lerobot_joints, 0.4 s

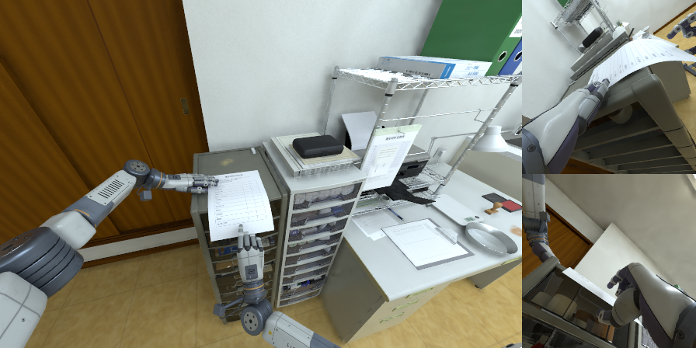R joints 3 12 -45 89 -128 -63 125, 521 -61 1004, 100 -6 0, -1 0 100, 29, tips 15 15 124, 15 75 125, 6 44 74, -10 41 66, -22 39 60. L joints 75 16 -75 31 125 -65 -79, 722 86 1011, 6 -26 -96, -21 94 -27, 30, tips 55 -104 75, 27 -144 96, 4 -154 101, -18 -145 97, -40 -124 85. Torso joints 794. Base. Head -15 36. Camera 133 -22 1522, 78 -21 -59, -26 -97 0
{"right_j1.pos": 2.5, "right_j2.pos": 11.8, "right_j3.pos": -45.3, "right_j4.pos": 89.0, "right_j5.pos": -128.3, "right_j6.pos": -63.4, "right_j7.pos": 124.5, "right_grip.pos": 30, "right_thumb_x.pos": 15.1, "right_thumb_y.pos": 15.5, "right_thumb_z.pos": 124.2, "right_index_x.pos": 14.8, "right_index_y.pos": 75.2, "right_index_z.pos": 125.3, "right_middle_x.pos": 6.3, "right_middle_y.pos": 43.6, "right_middle_z.pos": 74.0, "right_ring_x.pos": -9.7, "right_ring_y.pos": 40.6, "right_ring_z.pos": 65.7, "right_little_x.pos": -21.6, "right_little_y.pos": 39.4, "right_little_z.pos": 59.6, "left_j1.pos": 75.2, "left_j2.pos": 15.8, "left_j3.pos": -75.4, "left_j4.pos": 31.2, "left_j5.pos": 125.4, "left_j6.pos": -64.6, "left_j7.pos": -78.6, "left_grip.pos": 31, "left_thumb_x.pos": 55.1, "left_thumb_y.pos": -103.7, "left_thumb_z.pos": 74.7, "left_index_x.pos": 27.1, "left_index_y.pos": -143.7, "left_index_z.pos": 96.4, "left_middle_x.pos": 4.5, "left_middle_y.pos": -154.2, "left_middle_z.pos": 101.1, "left_ring_x.pos": -17.8, "left_ring_y.pos": -144.8, "left_ring_z.pos": 97.5, "left_little_x.pos": -40.3, "left_little_y.pos": -123.6, "left_little_z.pos": 84.5, "t1.pos": 794.3, "forward.pos": 0.0, "left.pos": 0.0, "turn_left.pos": 0.0, "pan.pos": -15.0, "tilt.pos": 35.9}

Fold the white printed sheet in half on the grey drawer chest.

{"right_j1.pos": 3.7, "right_j2.pos": 12.6, "right_j3.pos": -46.2, "right_j4.pos": 89.8, "right_j5.pos": -126.0, "right_j6.pos": -62.8, "right_j7.pos": 122.8, "right_grip.pos": 20, "right_thumb_x.pos": 15.2, "right_thumb_y.pos": 22.0, "right_thumb_z.pos": 124.2, "right_index_x.pos": 14.9, "right_index_y.pos": 67.4, "right_index_z.pos": 125.3, "right_middle_x.pos": 6.3, "right_middle_y.pos": 43.5, "right_middle_z.pos": 73.4, "right_ring_x.pos": -9.8, "right_ring_y.pos": 40.5, "right_ring_z.pos": 64.9, "right_little_x.pos": -21.4, "right_little_y.pos": 39.4, "right_little_z.pos": 59.6, "left_j1.pos": 75.5, "left_j2.pos": 15.1, "left_j3.pos": -76.2, "left_j4.pos": 29.9, "left_j5.pos": 124.6, "left_j6.pos": -64.8, "left_j7.pos": -78.2, "left_grip.pos": 16, "left_thumb_x.pos": 55.5, "left_thumb_y.pos": -103.8, "left_thumb_z.pos": 74.7, "left_index_x.pos": 27.1, "left_index_y.pos": -143.6, "left_index_z.pos": 96.5, "left_middle_x.pos": 4.4, "left_middle_y.pos": -144.0, "left_middle_z.pos": 111.3, "left_ring_x.pos": -17.9, "left_ring_y.pos": -145.2, "left_ring_z.pos": 97.2, "left_little_x.pos": -40.6, "left_little_y.pos": -124.6, "left_little_z.pos": 83.1, "t1.pos": 794.0, "forward.pos": 0.0, "left.pos": 0.1, "turn_left.pos": 0.0, "pan.pos": -15.2, "tilt.pos": 35.9}
